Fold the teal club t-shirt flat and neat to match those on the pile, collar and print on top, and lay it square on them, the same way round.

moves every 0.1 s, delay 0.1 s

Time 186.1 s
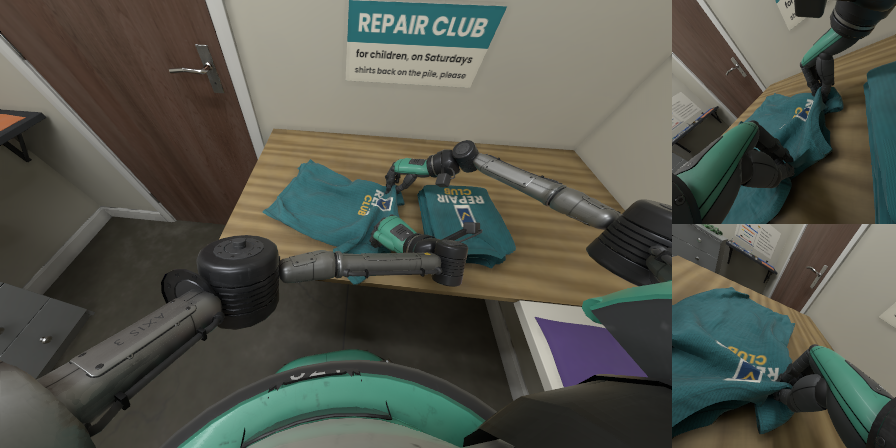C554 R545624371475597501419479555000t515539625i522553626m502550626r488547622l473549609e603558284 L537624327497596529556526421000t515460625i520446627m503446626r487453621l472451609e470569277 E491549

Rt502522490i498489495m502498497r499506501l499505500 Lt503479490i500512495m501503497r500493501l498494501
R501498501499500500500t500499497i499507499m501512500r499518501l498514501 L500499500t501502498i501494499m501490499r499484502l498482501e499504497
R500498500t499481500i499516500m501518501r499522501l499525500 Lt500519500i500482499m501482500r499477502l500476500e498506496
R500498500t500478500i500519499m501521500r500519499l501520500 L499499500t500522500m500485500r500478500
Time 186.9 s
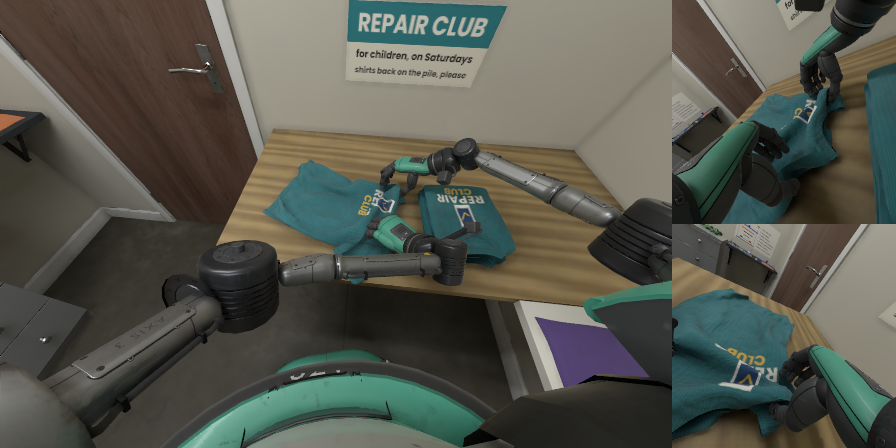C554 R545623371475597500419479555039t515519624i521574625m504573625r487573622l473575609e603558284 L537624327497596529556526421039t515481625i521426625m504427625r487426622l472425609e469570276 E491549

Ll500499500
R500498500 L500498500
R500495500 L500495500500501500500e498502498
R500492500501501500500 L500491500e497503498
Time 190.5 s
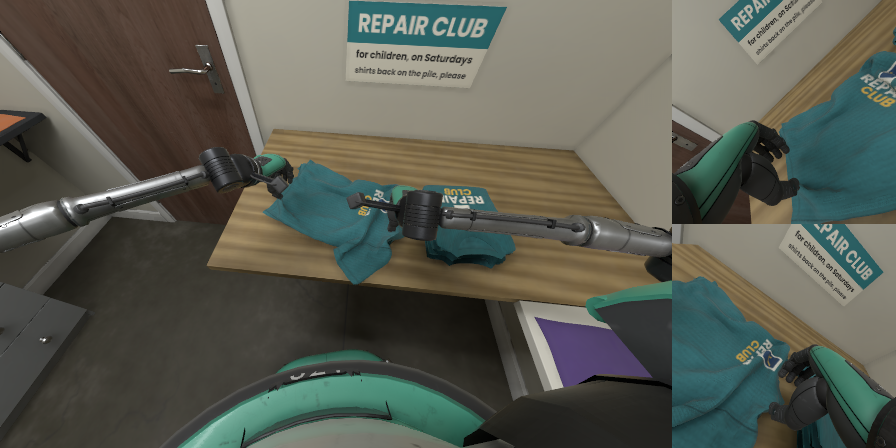C554 R537608331503599513527486595038t515520624i521573625m504573625r487574622l472576609e611553277 L466609360508598520465522409039t515480625i521427626m504426626r488427622l472424609e394549269 E491549

R497504493499505499500 L491503504
hold
R500500500
hold
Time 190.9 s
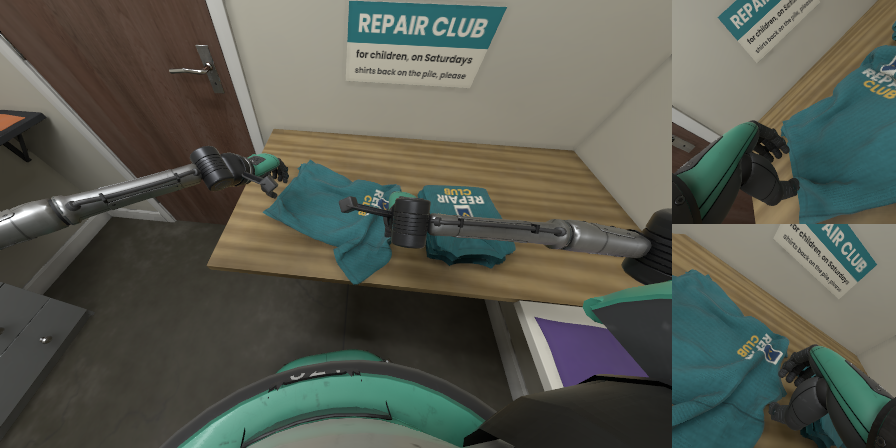C554 R536610329505599512532487594038t515520624i521573625m504573625r487574622l472576609e608556279 L463610362509598520462522410039t515480625i521427626m504426626r488427622l472424609e393548268 E491549

hold
hold
R500504501 L501504501498501501500
R500508503498501501500 L502508502496503502500
R501513504497501502500 L504512504495504503500
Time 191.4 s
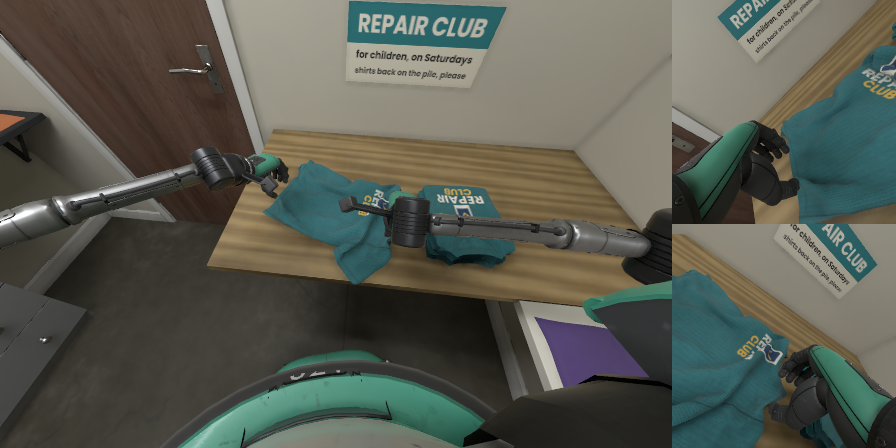C554 R535610329505599512532487594038t515520624i521573625m504573625r487574622l472576609e608556279 L463611362508598519462521410039t515480625i521427626m504426626r488427622l472424609e393548269 E491549

R501515506496501502500 L504514505494504503500
R502518506496501502500 L506517505493505503500
R501519507496501502500 L505518505493505503500
R502519507496501502500 L506518505493505503500
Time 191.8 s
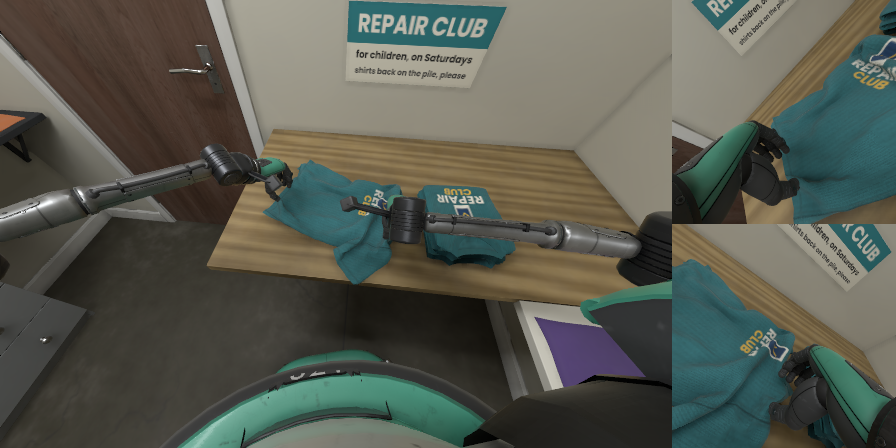C554 R536616331502600507534492594038t515520624i521573625m504573625r487574622l472576609e607557279 L464616363505599511456512411039t515480625i521427626m504426626r488427622l472424609e397548273 E491549

R501517506496501501500 L505516505494505503500e517499514
R501514505496501501500 L504513504495504503500
R501511504497501501500 L503510504496503503500
L502506502
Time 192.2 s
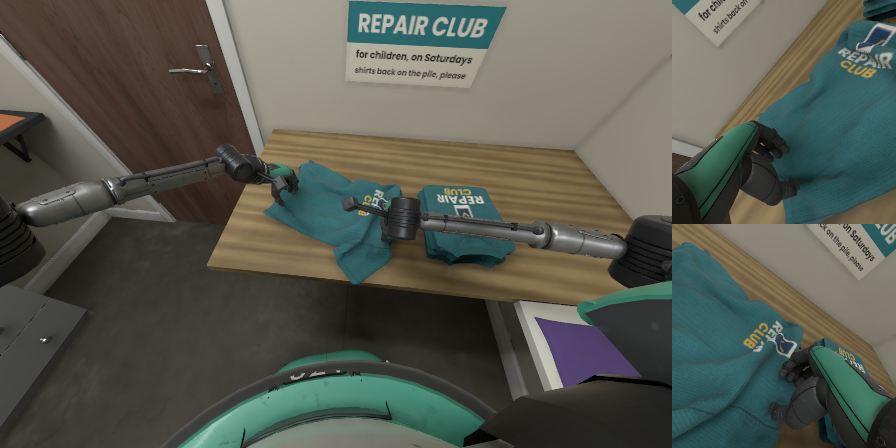C554 R536623333501600502535498593038t515520624i521573625m504573625r487574622l472576609e606559279 L466623364501600502450502414039t515480625i521427626m504426626r488427622l472424609e404548279 E491549

hold
hold
hold
R500500500
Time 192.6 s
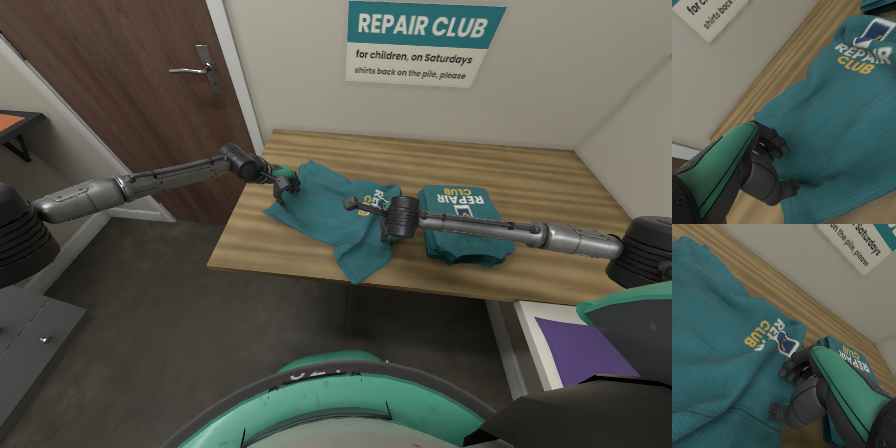C554 R536625334500600500536500593038t515520624i521573625m504573625r487574622l472576609e606560279 L467625365500600500448499414039t515480625i521427626m504426626r488427622l472424609e406548280 E491549

R500502500 L500502500
R500506500 L500505500
R500509500 L500508500
R501510500 L500509500
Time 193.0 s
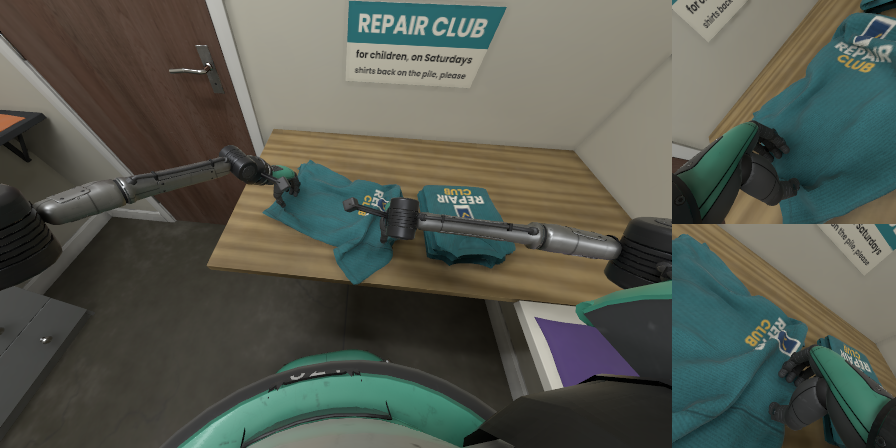C554 R536626334500600500536500593038t515520624i521573625m504573625r487574622l472576609e606560279 L467626365500600500448500414039t515480625i521427626m504426626r488427622l472424609e406549280 E491549

R500508500 L500508500500500499500
R500506500 L500506500
R500504500 L500504500
R500504499 L500504500
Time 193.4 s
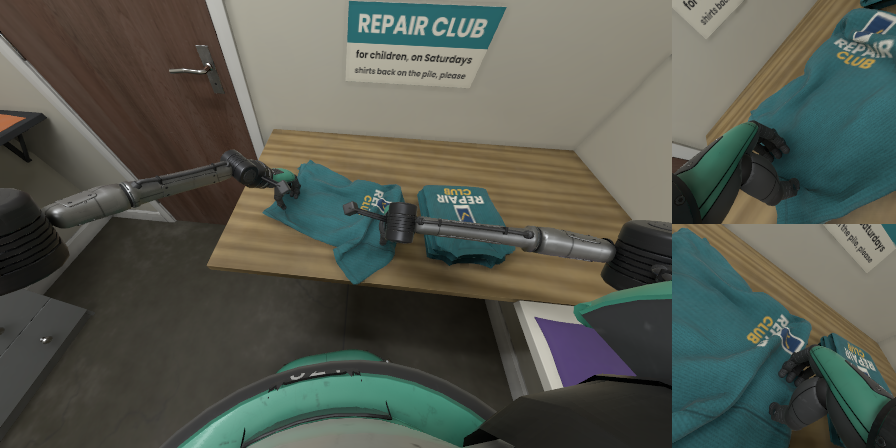C554 R536629334500600501536500593038t515520624i521573625m504573625r487573622l472576609e605561279 L467629365501600500448500414039t515480625i521427626m504427626r488427622l472424609e407551280 E491549

hold
Rm499501501 L500504500t499499500
Rt501500500
hold
Li500500499
Lm500500499
hold
Rt501500501
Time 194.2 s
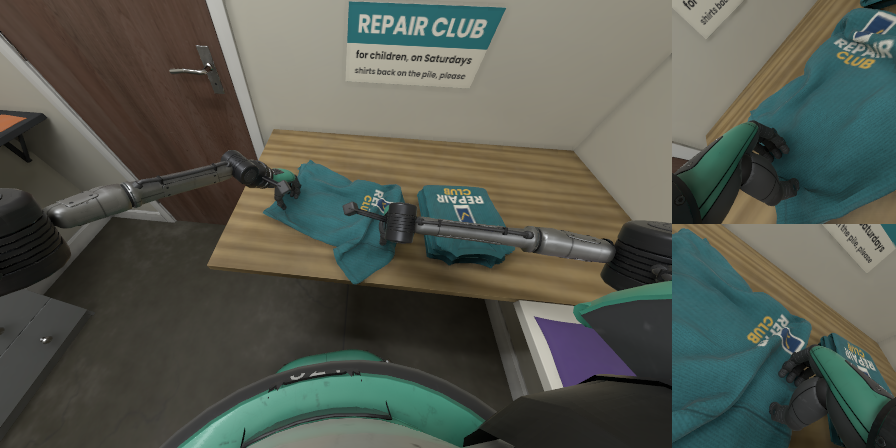C554 R536629334500600501536499593038t514520624i521573625m504573625r487574622l472576609e605561279 L467629365500600500448500414038t515480625i521427625m504427625r488427622l472424609e407551280 E491549

Rm501501501 Li500500501
Rt501502500i500497500m500497500r500497500l500497500 Lt500496500i500501501m500502501r500503500l500503500
R501503500t501505500i500495500m500495500r500495500l500495500 Lt500494500i500504501m500504501r500505500l500506500
Ri500495500m500494500r500495500l500494500 Li500505500
Rt500505500i500495500m500495500r500495500l500495500 Lt500494500i500506500m500505500r500505500l500505500
Rt500505500i500495500m500495500r500495500l500495500 L500503500t500494500i500507500m500505500r500505500l500505500
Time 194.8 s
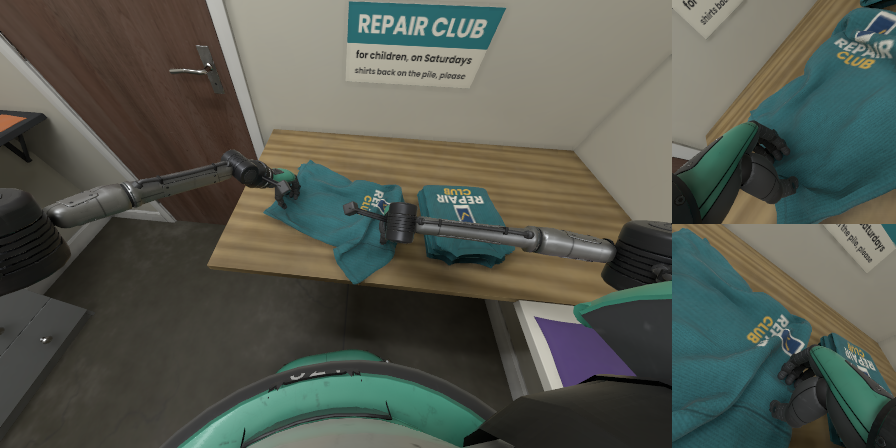C554 R536629334500600501536500593030t515523625i521569625m504568625r487569622l472571609e605561279 L467629366500600500448500414032t515477625i521431626m504430625r488431621l472430609e407551280 E491549

Rt500505500i500495500m500495500r500495500l500495500 Lt500494500i500506500m500505500r500505500l500505500
R500504500t500506500i500494500m500495500r500494500l500495500 Lt500493500i500507500m500505500r500505500l500505500
Rt500506500i500494500m500495500r500494500l500495500 Lt500493500i500507500m500505500r500505500l500505500
R501503500t500506500i500494500m500495500r500494500l500495500 L500504500t500493500i500507500m500505500r500505500l500505500
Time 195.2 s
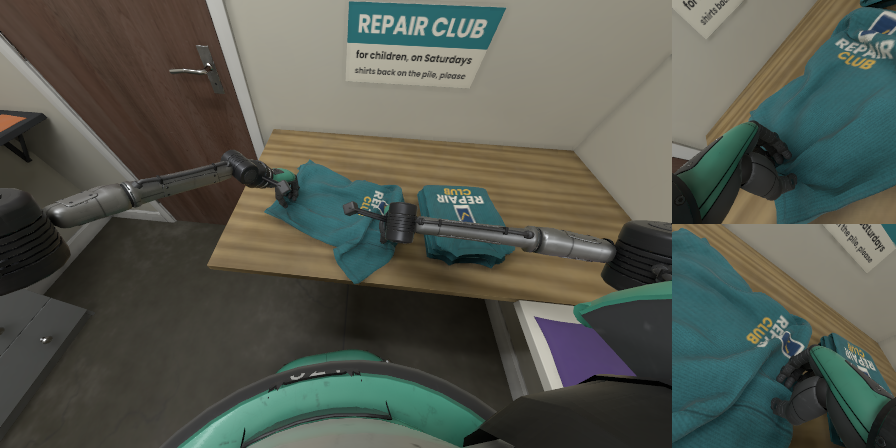C554 R536629334500600501536500593020t514527625i521562626m504562625r487562622l472564609e605561279 L467628365500600500448500414020t515472625i521438626m504437626r488438622l472436609e407551280 E491549

Rt501507500i500494500m500495500r500494500l500495500 Lt501492499i500508499m500505500r500505500l500505500
Rt501507500i500494500m500495500r500494500l500495500 Lt501492499i500508499m500506500r500505500l501505500
Rt500507499i500493499m500495500r500494500l500495500 Lt501492499i500507499m500506500r500505500l501505500
Rt500508499i500493499m500495500r500494500l501495500 Lt500498499i500506499m500506499r500505500l500505500
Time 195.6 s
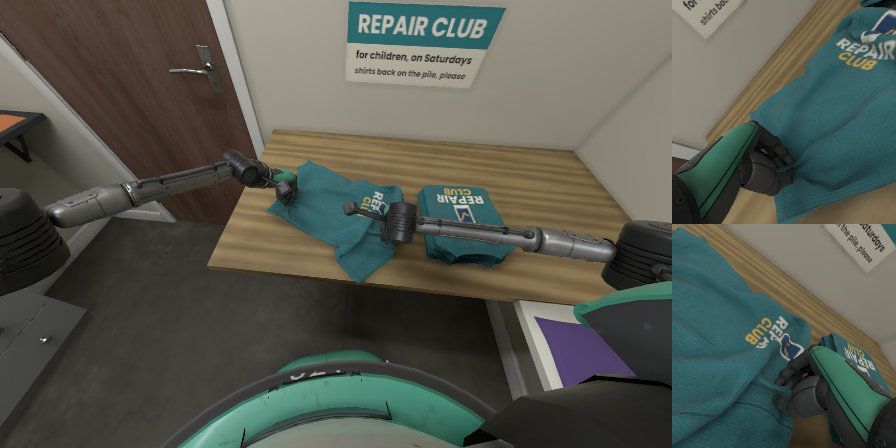C554 R536629334500600500536500593008t515533625i521556626m504556625r487555622l472558609e605561279 L467628365500600500448500414007t515466625i521446626m504443626r488444622l472442609e407551280 E491549

Rt500508499i500494499m500495500r500494499l501495500 Li500507498m500506499r500505500l500505500
Rt500503500i500494499m500495500r500495499l500495500 L500503500m500506499r500505500l500505500
Rt500502499m500494499l500495500 Lm500505500r500505500l500505500
Rt501512497i499494498m500497498 L499503500i499502500r500504500
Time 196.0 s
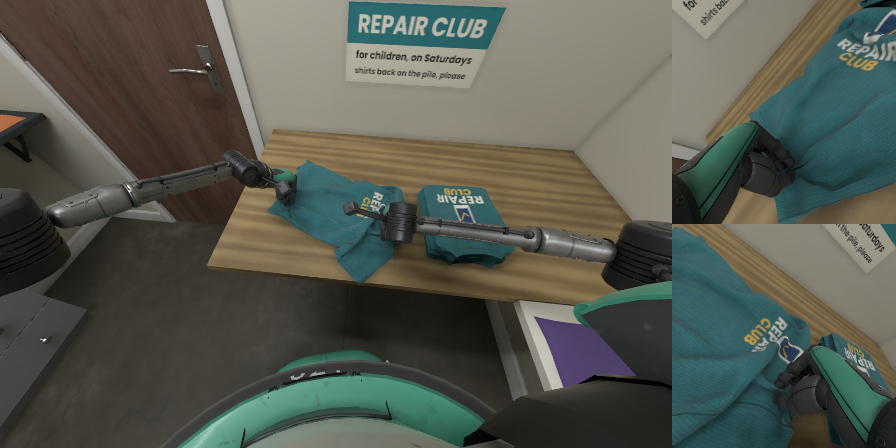C554 R536628334500600501536500593002t515535626i522552626m504551626r487548621l472552609e605561279 L467629365501600500448500414003t515467625i522450625m504449626r488450622l472449609e407551280 E491549

Rt502524492i498489496m501495497 L499504500t501486496i499506498m500503498
Rt504534486i498484493m501492496 Lt503475491i498512495m501505496
Rt504535484i498482492m501491495 Lt504467486i498516492m501507495
hold
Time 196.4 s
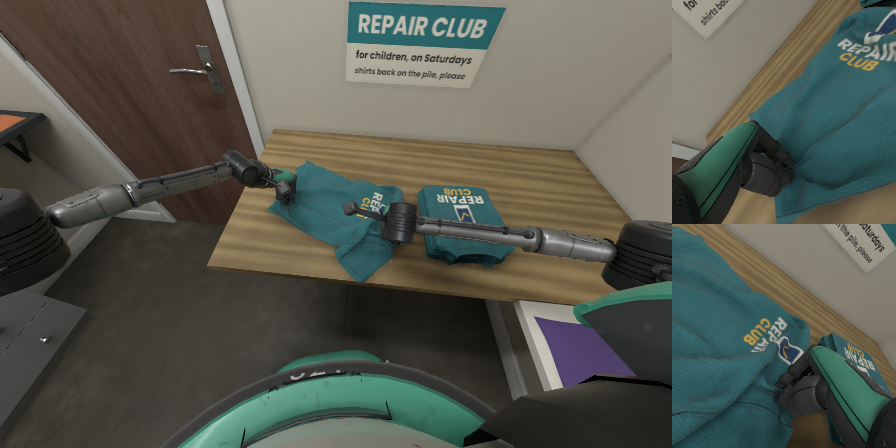C554 R536629334500600501536499593000t514537625i518552626m504551626r487547621l472549609e605561279 L467629366501600500448500414000t515465624i521450625m504451625r488453622l472451609e407551280 E491549

Lt504470487
Ri501480491 Li498518492
hold
R500504500
Lm500508496
R500503500 Lt503470486
Li497519491
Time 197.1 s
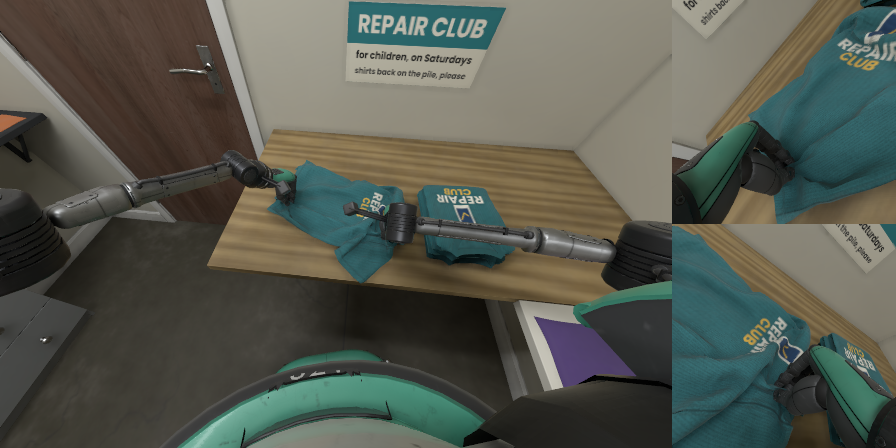C554 R537629334500600501536499593000t516539625i521553626m503551625r487547621l472549609e605561279 L467629366501600500448500414000t515464624i522449626m504450625r488453622l472451609e407551280 E491549

hold
hold
hold
R500504500
hold
R500503500
L500504500
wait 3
R500498500500499500500 L499499499501500500500
R501492500500498499500 L498493498
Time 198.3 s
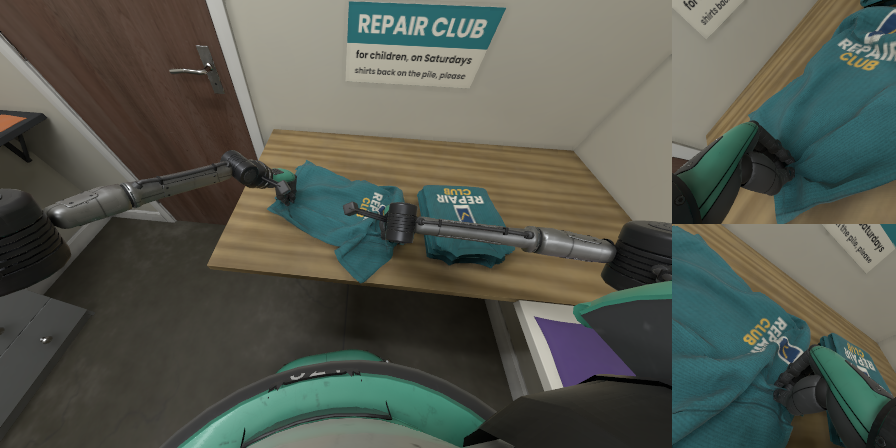C554 R537629334500600501536499593000t516539625i521553626m503551625r487547621l472549609e605561279 L467629366501600500448500414000t515464624i522449626m503451624r488453622l472451609e407551280 E491549

R501486500501498499500 L497487498501499500500
R502482500501498499500 L496481498502498499500
R502479500502497500500 L496479497
R502477500502497499500 L495477496502499499500
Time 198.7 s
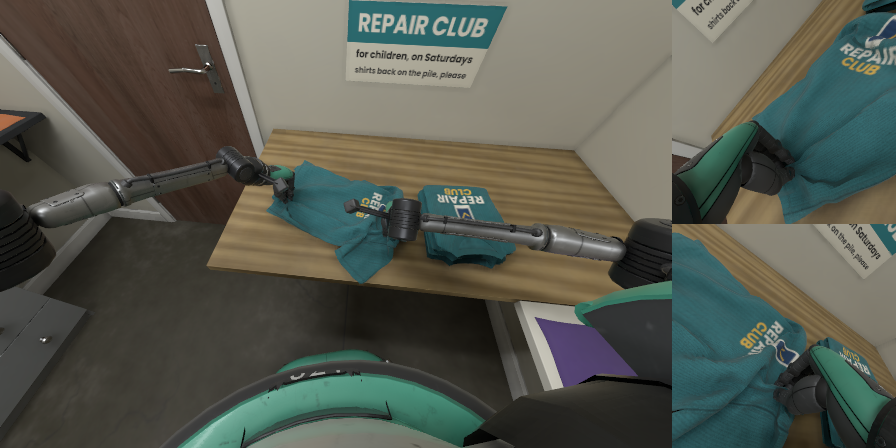C554 R537624334501600501534498594000t516540625i521553626m503550625r487547621l472549609e607559278 L466624365501600502450502414000t516463624i522449626m503451624r488453622l472451609e404549278 E491549

R503475500502496499500 L495475496502498499500
R503474501502496499500 L494474495502497499500
R504472501502494500500 L494472494502497499500
R504470501502493500500 L493470492502497499500e485486490
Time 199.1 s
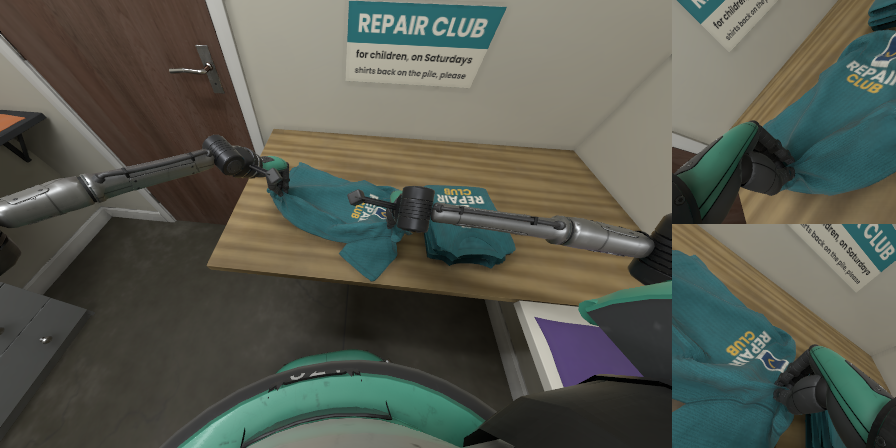C554 R538614334502600504529495596000t516540625i521553626m503550625r487547621l472549609e610555277 L464615363502600505452505412000t515463624i522449626m503451624r488453622l472451609e399545275 E491549

R506469502503493499500 L493468490503496499500e484485489
R506468503503492499500 L492468488503495499500
R506467504503492500500 L493467486502495499500
R506465504503491500500 L492466485502495499500
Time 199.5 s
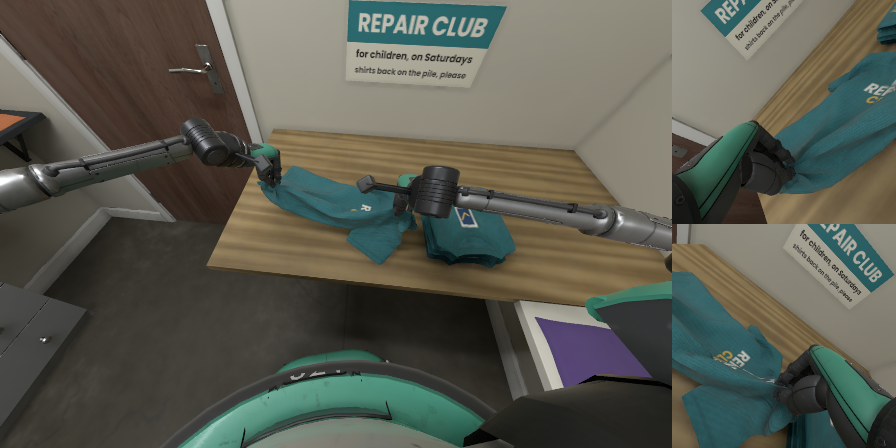C554 R540602335502600508519492598000t516540625i521553626m503550625r487547621l472549609e614549274 L461602360503600509457510410000t515463624i522449626m503451624r488453622l472451609e392540271 E491549

R507465503503491500500 L493465483502495499500
R508464504503491500500 L494464482503494499500
R508463504503491500500 L496464481503495499500
R507463504503491499500 L496463481503495499500e489486485
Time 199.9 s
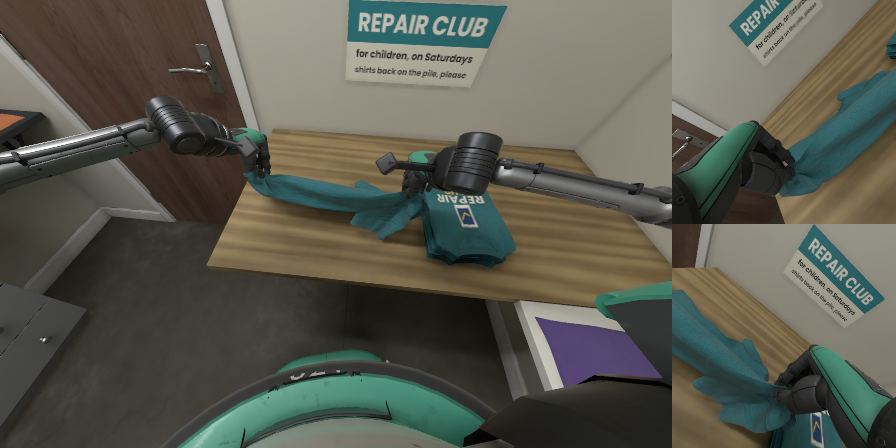C554 R543588337500599512507488599000t516540625i521553626m503550625r487547621l472549609e619542269 L458588354504599513464513408000t515463624i522449626m503451624r488453622l472451609e386536264 E491549

R507464502504491499500 L497464481502494499500t503470487e490486486
R507464502504490500500 L499464482503494499500e492487488
R507464501504490501500 L501465482504494499500e494489489
R507464501504491502500 L502465481504493499500m502508497
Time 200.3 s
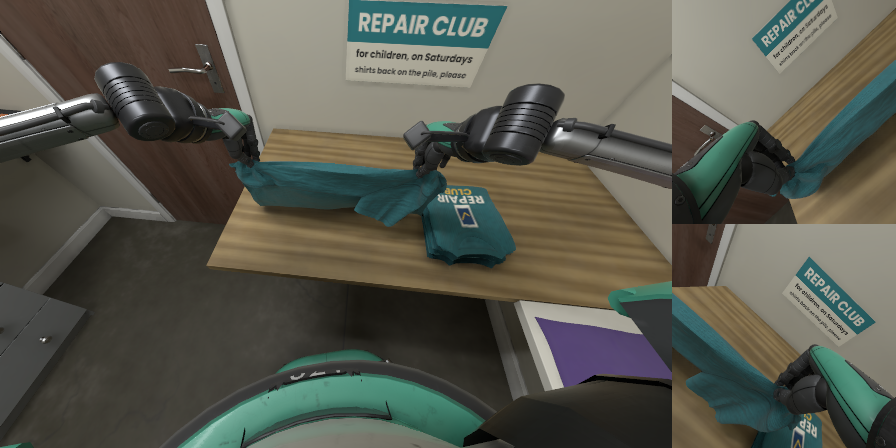C554 R545574338499598517494483598000t516540625i521553626m503550625r487547621l472549609e622535263 L457574346505598517472518406000t515463624i523448626m503451624r488453622l472451609e382531258 E491549

R506464501505491502500 L502465480504493499500
R506467501505491501500 L502468479504493500500
R506467502505491501500 L502467480504493500500t503470486m500509495
R506469502504491501500 L503469479504494500500m500509495
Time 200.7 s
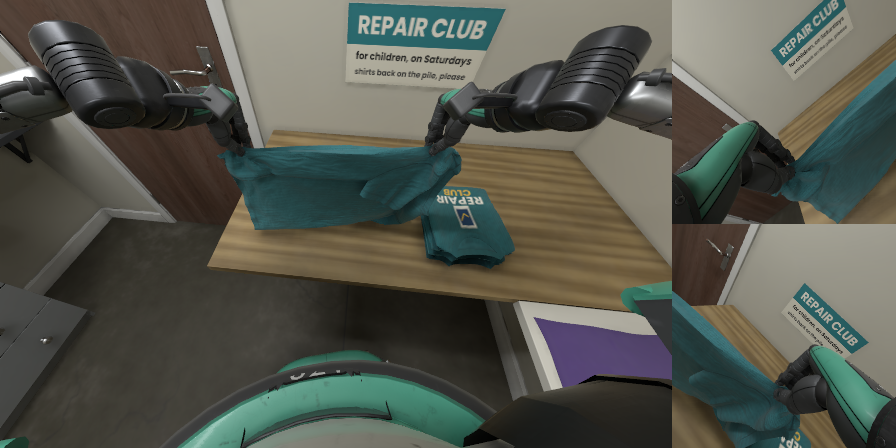C554 R547560339494597523482476595000t516540624i521553626m503550625r487547621l472549609e625529257 L457560339504597524481525405000t516463624i523448626m505451626r488453622l472451609e380527255 E491549

R506470501504492501500 L504470480504494500500
R506471501504492501500 L504472480504494500500i496521490
R506473501503493501500 L504474481503495500500
R505475501503493501500 L504475481503495500500e500486499
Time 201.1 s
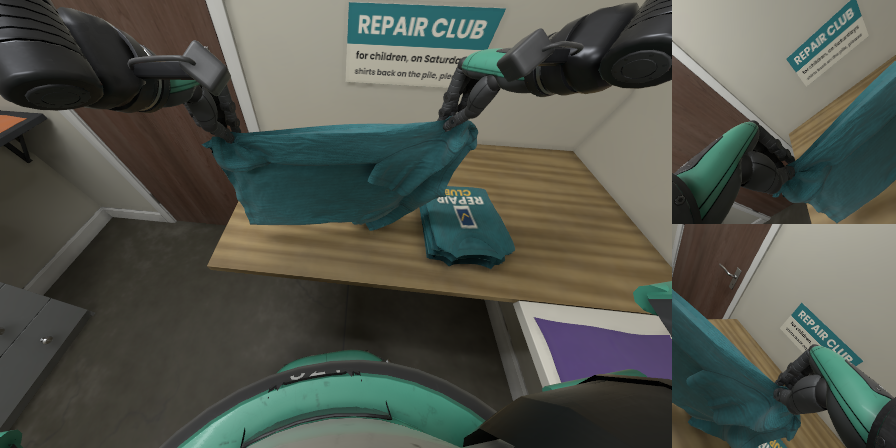C554 R549548340490596528471470591000t516540624i521553626m503550625r487547621l472549609e626526251 L459548331502595530490530405000t516462624i523448626m503452625r488453622l472451609e379524253 E491549

R504477501503494501500 L504477482503495500500
R504479501503494501500 L504479483503495500500
R504480501503495501500 L504481485502496500500
R504482500502495500500 L504483487502497500500
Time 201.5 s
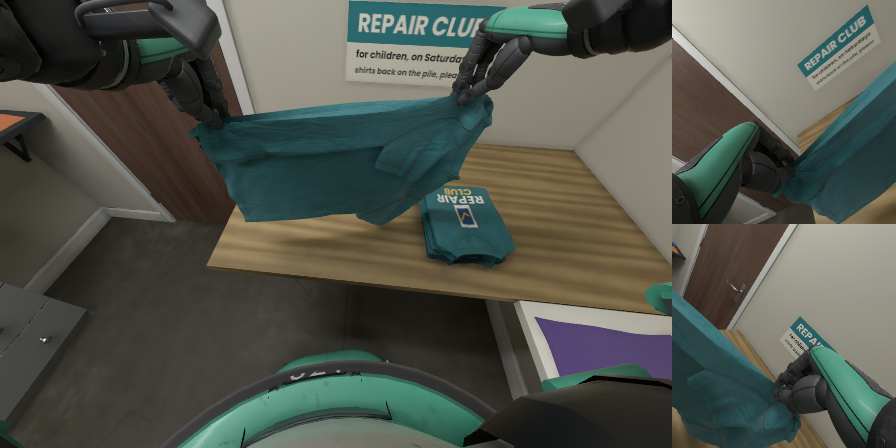C554 R551538340486594531463466587000t516540624i521553626m503550625r487547621l472549609e627525249 L460538324500594535497535406000t516462624i522448626m503452625r488453622l472451609e380519253 E491549

R503485500502496500500 L503485488502497500500
R502488501502497500500 L503487490502497500500
R502493501501498500500 L502492494
hold
